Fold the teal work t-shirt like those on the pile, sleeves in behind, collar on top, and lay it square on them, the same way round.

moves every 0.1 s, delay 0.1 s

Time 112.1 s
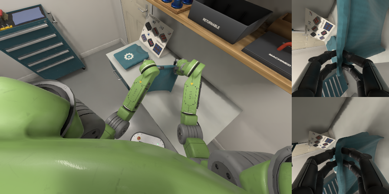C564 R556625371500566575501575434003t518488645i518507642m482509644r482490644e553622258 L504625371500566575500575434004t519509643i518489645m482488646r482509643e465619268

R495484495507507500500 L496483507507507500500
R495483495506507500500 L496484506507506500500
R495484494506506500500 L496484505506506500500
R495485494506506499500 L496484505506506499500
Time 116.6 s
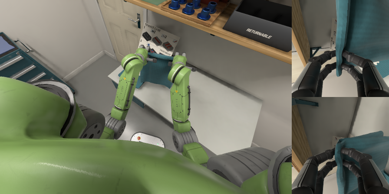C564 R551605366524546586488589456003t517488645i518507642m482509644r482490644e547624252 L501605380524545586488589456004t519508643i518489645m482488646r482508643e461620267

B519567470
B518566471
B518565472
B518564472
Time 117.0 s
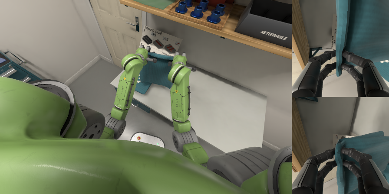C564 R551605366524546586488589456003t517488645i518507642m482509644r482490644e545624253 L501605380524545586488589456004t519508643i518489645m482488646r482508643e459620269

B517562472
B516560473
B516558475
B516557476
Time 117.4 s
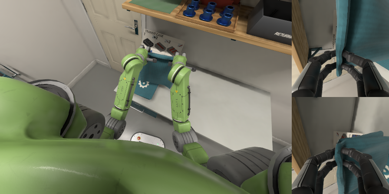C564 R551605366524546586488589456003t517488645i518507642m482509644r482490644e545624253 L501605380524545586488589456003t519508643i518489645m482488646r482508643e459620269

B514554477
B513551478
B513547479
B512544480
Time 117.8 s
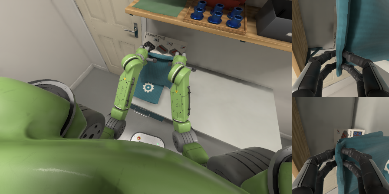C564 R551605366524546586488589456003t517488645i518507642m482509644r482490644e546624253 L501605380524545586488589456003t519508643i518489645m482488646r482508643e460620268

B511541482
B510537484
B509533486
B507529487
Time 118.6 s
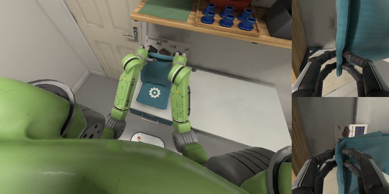C564 R551605365524545586488589456003t517488645i518507642m482509644r482490644e547624252 L501605380524545586488589456003t519508643i518489645m482488646r482508643e461620267

B501507497
hold
hold
hold
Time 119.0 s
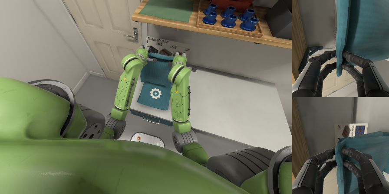C564 R551605365524546586488589456003t517488645i518507642m482509644r482490644e548624251 L501605379524545586488589456003t519508643i518489645m482488646r482508643e462620266

hold
hold
hold
hold
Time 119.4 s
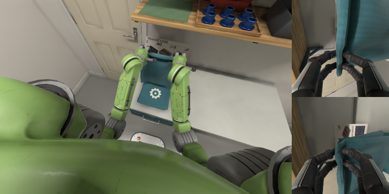C564 R550605366524546586488589456003t517488645i518507642m482509644r482490644e547624252 L501605380524545586488589456003t519508643i518489645m482488646r482508643e461620267

hold
hold
hold
hold
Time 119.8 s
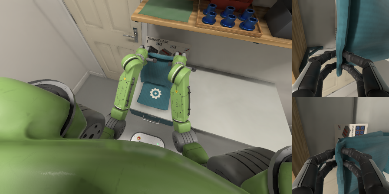C564 R551605366524545586488589456003t517488645i518507642m482509644r482490644e547624252 L501605380524545586488589456003t519508643i518489645m482488646r482508643e461620267

hold
hold
hold
hold
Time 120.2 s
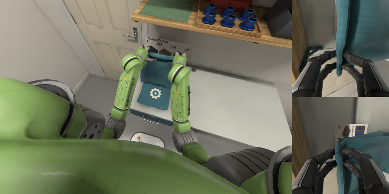C564 R551605366524546586488589456003t517488645i518507642m482509644r482490644e547624252 L501605380524545586488589456003t519508643i518489645m482488646r482508643e461620267

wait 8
R501499500 L501499500
R502499502 L501499502
R503500505 L502499505
R503499507 L503499507
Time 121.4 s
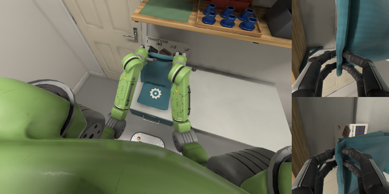C564 R551605366524546586488589456003t517488645i518507642m482509644r482490644e547624253 L501605380524545586488589456003t519508643i518489645m482488646r482508643e461620268

R504499510 L504500509
R505500511 L504500511
R505500513 L505499512
R506500514 L506499514
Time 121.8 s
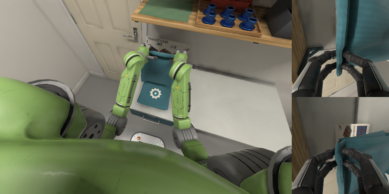C564 R553606372524546586488589456003t517488645i518507642m482509644r482490644e547623257 L503605386524545586488589456003t519508643i518489645m482488646r482508643e464619273

R506500516 L506500515
R507500517 L506501517
R507500518 L507501518
R507501519 L507500518
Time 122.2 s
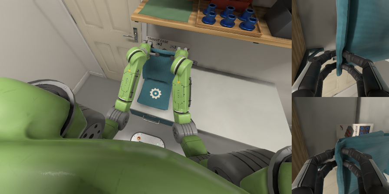C564 R555606378524546586488589456003t517488645i518507642m482509644r482490644e548621262 L506606392524545586488589456003t519508643i518489645m482488646r482508643e465618277

R507501519 L507501519
R506501519501499500500 L506501519
R506501518 L506501518501499500500
R506502518 L506502518
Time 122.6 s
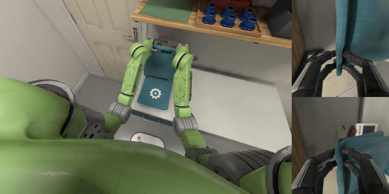C564 R558607387524545586488589456003t517488645i518507642m482509644r482490644e548619268 L509607401524546586488589456003t519508643i518489645m482488646r482508643e468616284

R506502518 L506503518
R506503517 L505504517
R505504515 L505504515
R504505514 L504505514
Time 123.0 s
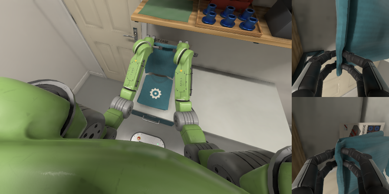C564 R561609397523545586488589456003t517488645i518507642m482509644r482490644e549616275 L511609410523545586488589456003t519508643i518489645m482488646r482508643e471614292

R504504512 L503504512
R503504510 L503504511
R502503508 L503502509
R502503507 L502503506
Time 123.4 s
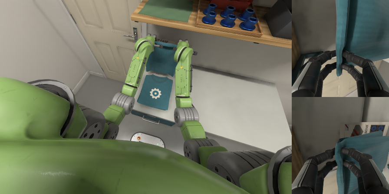C564 R563611402523545586488589457003t517488645i518507642m482509644r482490644e550615277 L513611416523545586488589457003t519508643i518489645m482488646r482508643e472613295

R502502505 L501501504
R501500502 L501501502
R500499500
R500499499 L500499499
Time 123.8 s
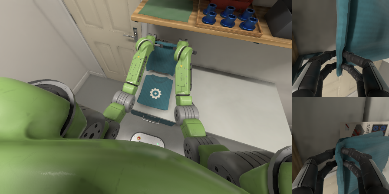C564 R563612405523545586488589457003t517488645i518507642m482509644r482490644e550614279 L514612418523545586488589456003t519508643i518489645m482488646r482508643e473612297

hold
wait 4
R500499498
hold
hold
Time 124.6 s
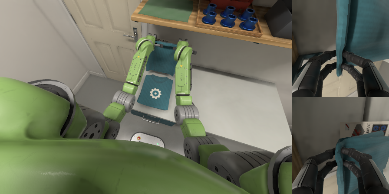C564 R563612405523545586488589457003t517488645i518507642m482509644r482490644e550614279 L514612419523545586488589457003t519508643i518489645m482488646r482508643e473612297

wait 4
R500502498 L500502498
R500506498 L500506498
R500508498499501501500 L500508498499501501500
R500508498 L500508497
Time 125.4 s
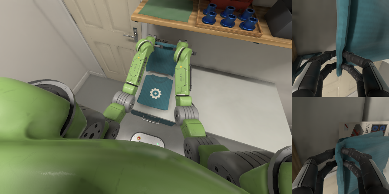C564 R563615405524546586488589456003t517488645i518507642m482509644r482490644e550615279 L514615418524546586488589456003t519508643i518489645m482488646r482508643e472613296

R499508497 L499508497
R499509496500500500500 L499509496
R499509496499500500500 L499509496499500500500
R499509495 L499510495
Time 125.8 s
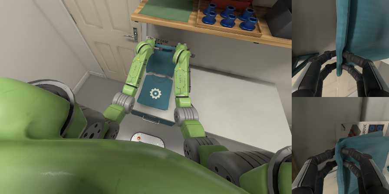C564 R563619404524547585488588455003t517488645i518507642m482509644r482490644e550616278 L513619417524547585488589455003t519508643i518489645m482488646r482508643e472614295

R499510493499500501500 L499510494499500501500
R498510491499500501500 L498510492499500501500
R498509490499500501500 L498509490498500501500
R497509488498500501500 L497509488
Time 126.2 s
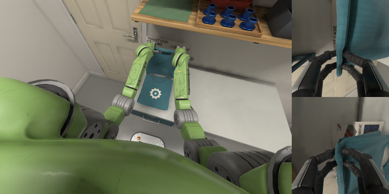C564 R562623401523548585487588454003t517488645i518507642m482509644r482490644e550618275 L513623415523548585487588454003t519508643i518489645m482488646r482508643e471615293

R497509487 L497509487499500501500
R497509487498500501500 L497509486498500501500
R496509486 L496508486
R496508485498501500500 L496508485498501500500
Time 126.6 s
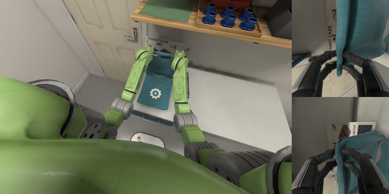C564 R561628396522551583486586451003t517488645i518507642m482509644r482490644e550621270 L511628409522551583487586451003t519508643i518489645m482488646r482508643e469618288

R496508484498501500500 L496508484
R496508483498500501500 L496508483498500501500
R496509483498500501500 L496508483498500501500
R496509483498500501500 L496508483498500501500
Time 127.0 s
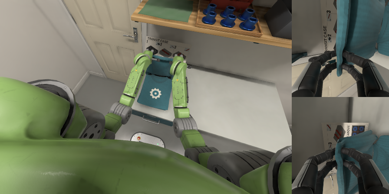C564 R559632389522554581486584448003t517488645i518508642m482509644r482490644e549624265 L509632403522553582486585448003t519508643i518489645m482488645r482508643e467620282

R496510483498500501500 L496511483497500501500
R496510483497501501500 L496511483497500501500
R495511483497501501500 L496511483497500501500r500466478
R495511483497500501500 L496510482497500501500
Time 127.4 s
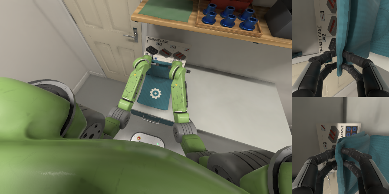C564 R557636383522557579485582445003t517488645i518508643m482509644r482490644e549626261 L507637397522557580485582445003t519508643i518489645m482488645r482508644e466622278

R496512482497500501500 L495511482497501501500
R496511482497500502500 L495511482497501501500
R495511482496500502500 L495512482497500502500
R495512482496500501500 L496512482496500502500
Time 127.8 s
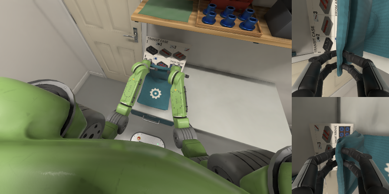C564 R555642375520561576484579441004t517488645i518508643m482509644r482490644e549628254 L505642388521561576484579441003t519508643i518489645m482488645r482509644e463624271

R496513482496500501500 L496513483496500501500
R496513483496501501500 L495513483496500501500
R495513483496501501500 L495514483496500501500
R495514483496500501500 L496514483496500501500
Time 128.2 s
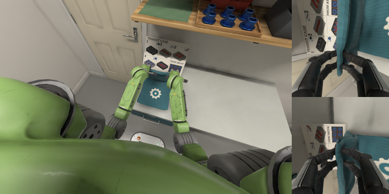C564 R553649367520566572483575436004t517488645i518508643m482509644r482490644e549630248 L503649381520566573483575436003t519509643i518489645m482489645r482509644e461624266

R496514483496500502500 L496513483496501501500
R496515483496500502500 L496513483496501502500
R496514483496500501500 L495514483495500502500
R496514483495500501500 L496515483495500501500
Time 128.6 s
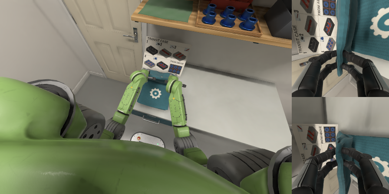C564 R551655361519570569481572433004t517488645i518508643m482509644r482490644e550631245 L502654375519570569481571433003t519509643i518489645m482489645r482509644e459625263

R495514484495500502500m500465477 L496515483496500501500
R495514484495501502500i500468479 L496514484496500502500
R496514483495501501500 L496514484495500502500
R496514484496500501500 L496513484495501501500
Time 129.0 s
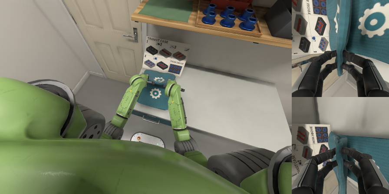C564 R549661354518575564480566428004t517488645i518508643m482509644r482490644e550631241 L500661368517575564480566428003t519509643i518489645m482489645r482509644e458625258

R496514484496500501500 L496514484495501501500
R496513484495500502500 L496513484496500501500r500465477
R496513484495500502500 L496513484496500502500
R496512485496500501500 L496513485495500502500
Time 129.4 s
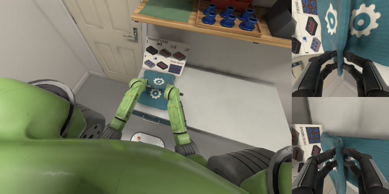C564 R548667348516579559479561423004t517488645i518508643m482509644r482490644e550632237 L498667361516579559479561424003t519509643i518489645m482489645r482509644e456625255

R496513485495500501500i500467479 L496513485495500501500t499477487
R497512486495500502500 L496512485496500501500
R497512486496500502500 L496511486496500501500
R496512486496500501500 L496511486495501501500
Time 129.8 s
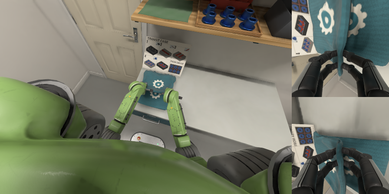C564 R546673342514583553478555420004t517489645i518509644m482510644r482491644e551632233 L496673355514583554478556420003t519509644i518489645m482489645r482510645e455625252

R496511486495500501500 L497511486495501501500i500536476
R497511486495501501500 L497511487496500502500
R497510487496501501500 L496511487496500502500
R496510487496500501500 L496510487496500501500r500464476
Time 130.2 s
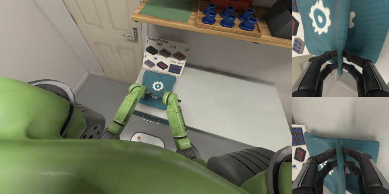C564 R544679335513587547477549416004t517489645i518509644m482510644r482491644e551633231 L494679349513587547477549416003t519509644i518490645m482490645r482510645e453625249

R497509487496500501500 L497509488496500501500
R497509488496500501500 L497508488496500501500
R497508489497500502500i500466478 L497508488497501501500
R497507489497500502500r500535477 L497508488497501501500
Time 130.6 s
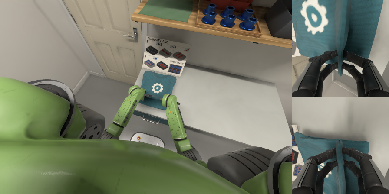C564 R543683331512590543476544414004t517489645i518509644m482510644r482491644e552633229 L493683345512590543477544414003t519509644i518490645m482490645r482510645e453625248

R497506489497500501500 L497507489497500501500
R497507489497500501500 L498506490497500501500
R498507490497500501500 L498506490497500501500
R498506491497500501500 L498506491497500501500
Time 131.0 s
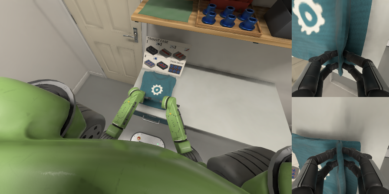C564 R542686327510591539476540412004t518489645i518509644m482510645r482491644e552633227 L492686340511591539476540412003t519509644i518490645m482490645r482510645e452625246

R498505491497500501500 L498505491497500501500
R498505491497500501500 L498505491497501501500
R498505492497501501500 L498505492
R498505492 L498505493498500500500
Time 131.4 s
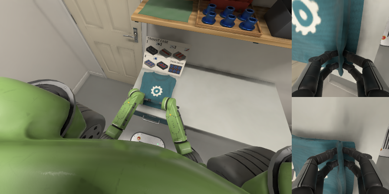C564 R541688323509593536476537410004t518489644i518510644m482510645r482491644e553633226 L491688337510593536475537410004t519510644i518490644m482490644r482510645e451625246

R499504495498500500500i500465477
Lm500536477
hold
hold
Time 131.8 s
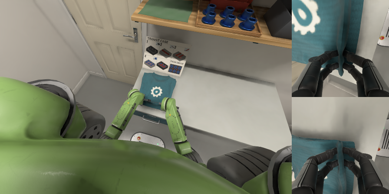C564 R541688323509593535475536410004t518489644i518510644m482510645r482491644e553633226 L491689336510593535475536410004t519510644i518490644m482490644r482510645e451624245

L499502498
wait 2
R500502497 L500500499
R500500497t501523488i500468480m500467479r500532480 L500498498i500535477m500535477
R500500497t501517492i500476487m500475486r500525487 L499499497499500501500t499482491i500527485m500528485r500471484
R500500496t501514494i500479490m500478489r500521490 L499499497t499496499i500509497m500509497r500490496
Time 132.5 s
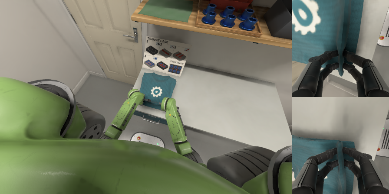C564 R540688322509593534476536410004t518489644i518510644m482510645r482491644e553633226 L491688336510593535475536410004t519510644i518490644m482490644r482510645e451624245

R499500496498500500500t501510496i500485493m500484492r500515493 L499499497498500500500t499506502i500495502m500494502r500505501
R499500495t500501499i500498498m500497498r500502499 L499499496498500500500t499507502i500493502m500493502r500506501
R499499495498500501500t500493501i500509501m500508501r500491502 L499499496t499509501i500489502m500489502r500510501
R499499496t500494501i500507501m500507501 L499498496499500501500t500505500i500492501m500492501r500506500
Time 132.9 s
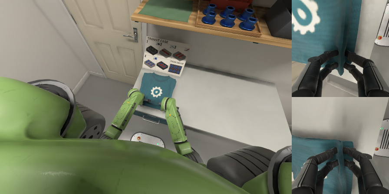C564 R540688321509594533476534409007t518488645i518511645m482511646r482490644e553632226 L490688335509594532475534409013t518515646i518487646m482486646r482515647e451624245

R499498497t501489502i500512502m500512501r500486502 L499498496t500506500i500491501m500489501r500507500
R499498497499500500500t501493501i500506501m500506500r500491501 L499498497498500500500t500502500i500497500m500496500r500502500
R500498497498500500500t500491501i500508500m500508500r500490501 L499498497t500505500i500495500m500495500r500505500
R500498497t500498500i500503500m500502500r500498500 L499498497499500500500t500502500i500498500m500499500r500502500
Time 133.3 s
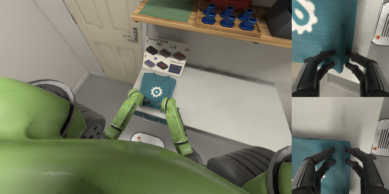C564 R540687319509595531475532408029t519476647i518522647m482522647r482477647e553632226 L490687333508595530475531408029t518522647i518477647m482476647r482522647e451623245

R499499496499500501500t500495500i500506500m500506500r500495500 L500498497499500500500t500506500i500494500m500495500r500506500
R499499496499500501500t500498500i500503500m500503500r500498500 L500498496499500501500t500502500i500498500m500499500r500502500
R499498496498500500500t500494500i500507500m500507500r500494500 L499499495499500501500t500507500i500494500m500494500r500507500
R499498496t500499500i500503500m500503500r500498500 L499499496499500500500t500502500i500498500m500498500r500502500
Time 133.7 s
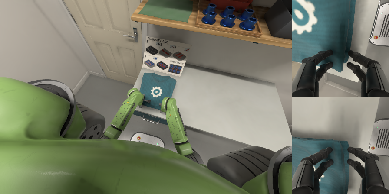C564 R539687318508595529475530408039t519472647i518527647m482527647r482473647e553632225 L490687332508595529475530408038t518527647i518473647m482473647r482527647e451623244

R499499496499500500500t500494500i500507500m500507500r500493500 L499499497498500500500t500506500i500493500m500493500r500507500
R499499496499500501500t500498500i500502500m500502500r500498500 L499498497t500501500i500498500m500498500r500502500
R499498496499500501500t500493500i500507500m500507500r500493500 L499498496499500500500t500506500i500493500m500493500r500507500
R499498497499500500500 L499498496499500500500t500506500i500494500m500494500r500506500
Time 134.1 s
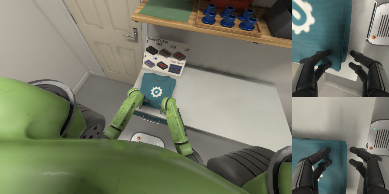C564 R539687316507596527475528407049t519467647i518533647m482533647r482467647e553632225 L489686330507596527475528407048t518532647i518468647m482468647r482532647e451623244

R499497497499500500500r500495500 L499497496499500501500
R499495496498500501500 L499495496499500501500
R499492496 L499492496498500500500
R499489496499500500500 L499489496
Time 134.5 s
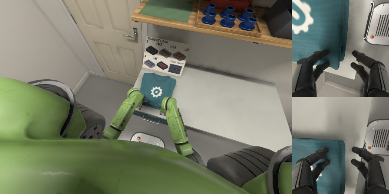C564 R539685315507597525475526407059t519462647i518537647m482537647r482463647e553631225 L489685329507596526475526407059t518538647i518463647m482463647r482537647e450622244

R499486497499500500500 L499486497499500501500
R499483497 L500483497499500501500
R500480498498500500500 L500479498499500500500e501499502
R500477498498500500500e499498505 L499478498498500500500e502498503
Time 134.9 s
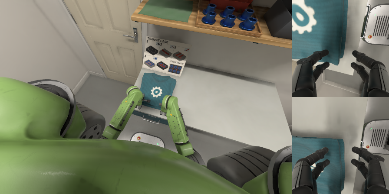C564 R538678314506597524475524406059t519462647i518538647m482538647r482462647e553629226 L489678327506597523474524406060t518538647i518462647m482462647r482537647e450620244

R500477499e499493506 L499478500e502499503
R500480500499500501500 L500480500499500501500
R500484500 L501483500
R500488499499501500500 L500488499499500500500
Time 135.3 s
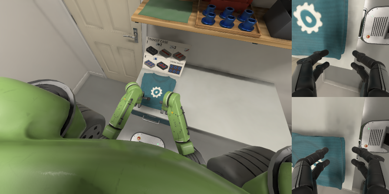C564 R538671314506597522475523406059t519462647i518538647m482538647r482462647e552628227 L488671327506597522474523406060t518538647i518462647m482462647r482537647e451620245

R500493499 L500493499
hold
hold
R500499500
hold
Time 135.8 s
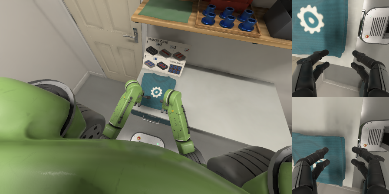C564 R538667314506598521474522406059t519462647i518538647m482538647r482462647e552627228 L488668327506598521474522406060t518538647i518462647m482462647r482537647e451619246

hold
R500500499
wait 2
R501499498t500497500i500503500m500503500r500498500 L500499500t500502500i500497500m500497500r500503500
R503497498 L499497499
R504496497t500495500i500505500m500505500r500495500 L499496499t500505500i500495500m500495500r500506500
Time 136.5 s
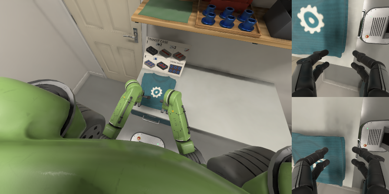C564 R539667313506598521474522406063t519460647i518539647m482539647r482461647e552627228 L488667327506598521474522406063t518539647i518460647m482460647r482539647e451619246

R505495496t500498500i500502500m500502500r500497500 L498496498t500502500i500498500m500498500r500502500
R506495495t500495500i500506500m500506500r500494500 L497495498t500506500i500494500m500494500r500506500
R508494495t500498500i500503500m500503500r500497500 L497494498t500503500i500497500m500497500r500502500
R509493495t500494500i500507500m500507500r500493500 L497492498501500500500t500507500i500493500m500493500r500507500e500503499
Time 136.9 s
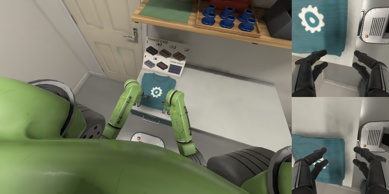C564 R541665312506598521474522406072t519456647i518544647m482544647r482456647e552626226 L487665327506598521474522406073t518544647i518456647m482456647r482544647e451618245

R510492494501500499500t500497500i500503500m500503500r500497500 L496492498t500503500i500497500m500497500r500503500e500505499
R510492493t500493500i500507500m500507500r500493500 L495492498t500506500i500494500m500494500r500507500
R511491493t500497500i500503500m500503500r500497500 L495491498t500503500i500497500m500497500r500503500
R512490493t500494500i500507500m500507500r500493500e500492492 L496490498t500506500i500493500m500493500r500507500e500499499
